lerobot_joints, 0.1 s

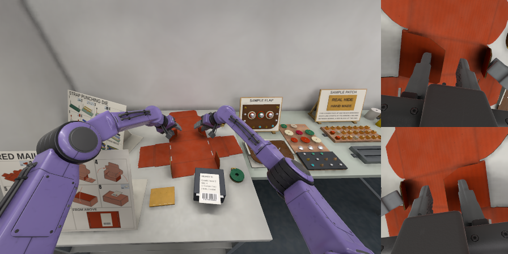R joints 69 16 120 46 -82 -66 36, 741 -77 60, 40 53 -75, 12 -84 -53, 40. L joints 107 4 28 53 7 -35 22, 724 56 59, 40 -45 -80, 11 -84 53, 40. Torso joints 716. Base. Head -2 42. Camera 134 -5 619, 74 -3 -67, -4 -100 0
{"right_j1.pos": 68.5, "right_j2.pos": 15.7, "right_j3.pos": 120.4, "right_j4.pos": 46.2, "right_j5.pos": -81.6, "right_j6.pos": -65.7, "right_j7.pos": 36.0, "right_grip.pos": 43, "left_j1.pos": 106.9, "left_j2.pos": 4.2, "left_j3.pos": 28.5, "left_j4.pos": 53.5, "left_j5.pos": 6.7, "left_j6.pos": -34.6, "left_j7.pos": 22.1, "left_grip.pos": 42, "t1.pos": 716.5, "forward.pos": 0.0, "left.pos": 0.0, "turn_left.pos": 0.0, "pan.pos": -2.0, "tilt.pos": 42.3}

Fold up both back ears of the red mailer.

{"right_j1.pos": 67.7, "right_j2.pos": 14.1, "right_j3.pos": 119.2, "right_j4.pos": 44.9, "right_j5.pos": -82.2, "right_j6.pos": -63.4, "right_j7.pos": 35.3, "right_grip.pos": 43, "left_j1.pos": 104.0, "left_j2.pos": 2.2, "left_j3.pos": 28.5, "left_j4.pos": 50.7, "left_j5.pos": 6.6, "left_j6.pos": -33.7, "left_j7.pos": 22.0, "left_grip.pos": 42, "t1.pos": 717.3, "forward.pos": 0.2, "left.pos": 0.0, "turn_left.pos": 0.0, "pan.pos": -2.0, "tilt.pos": 42.3}
